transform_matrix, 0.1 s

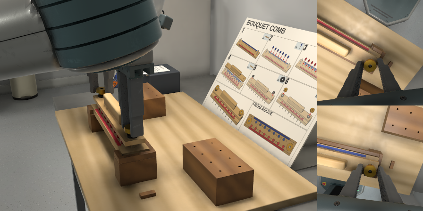R 478 -230 131, 0 0 -100, 7 -100 0, 37. L 482 36 129, 0 -1 -100, -61 79 0, 37. Camera 273 -921 441, 33 88 -35, 93 -37 -3
right matrix: 0.997 0.075 0.002 0.478 0.075 -0.997 0.002 -0.230 0.002 -0.002 -1.000 0.131; gripper: 0.037
left matrix: -0.791 -0.612 -0.004 0.482 -0.612 0.791 -0.005 0.036 0.006 -0.002 -1.000 0.129; gripper: 0.037

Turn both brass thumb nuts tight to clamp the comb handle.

right matrix: 0.864 0.504 0.000 0.477 0.504 -0.864 -0.005 -0.231 -0.002 0.004 -1.000 0.131
left matrix: -0.427 -0.904 -0.002 0.482 -0.904 0.427 -0.005 0.036 0.006 0.000 -1.000 0.130
